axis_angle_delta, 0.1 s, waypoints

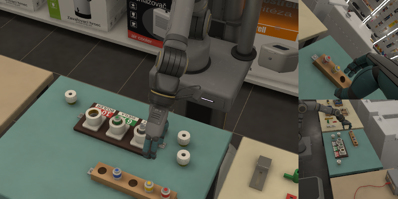R 541 96 967, -1 0 -100, 100 0 -1, 36, tips 13 15 104, 18 63 105, 4 64 105. Base. Camera 1153 365 1775, -65 -31 -69, -43 90 0

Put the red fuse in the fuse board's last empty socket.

position: 6.4 5.2 -4.0; rotation: 0.36 -0.93 0.06 0.4; gripper: 3.7; thumb: 0.0 0.0 0.0; index: 0.0 0.0 0.0; middle: 0.0 0.0 0.0
base: 0.0 -0.1 0.0
